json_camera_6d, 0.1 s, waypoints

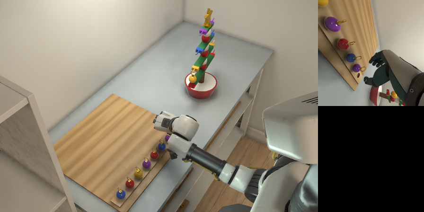R 39 92 1305, 25 18 95, -92 -28 29, 48, tips 15 15 124, 21 78 125, 4 79 125, -12 79 122, -27 81 110. Base. Camera 1074, 0 -71 -70
{"arm": {"position": [0.039, 0.092, 1.305], "rotation": [-0.319, 0.943, -0.098, -0.915, -0.279, 0.291], "gripper": 0.048, "thumb": [0.015, 0.015, 0.124], "index": [0.021, 0.078, 0.125], "middle": [0.004, 0.079, 0.125], "ring": [-0.012, 0.079, 0.122], "little": [-0.027, 0.081, 0.110]}, "base": [0.000, 0.000, 0.000]}

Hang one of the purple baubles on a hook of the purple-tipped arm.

{"arm": {"position": [0.038, 0.118, 1.331], "rotation": [-0.319, 0.943, -0.098, -0.915, -0.279, 0.290], "gripper": 0.049, "thumb": [0.015, 0.015, 0.124], "index": [0.021, 0.079, 0.125], "middle": [0.004, 0.080, 0.125], "ring": [-0.012, 0.080, 0.122], "little": [-0.027, 0.081, 0.110]}, "base": [0.000, 0.000, 0.000]}
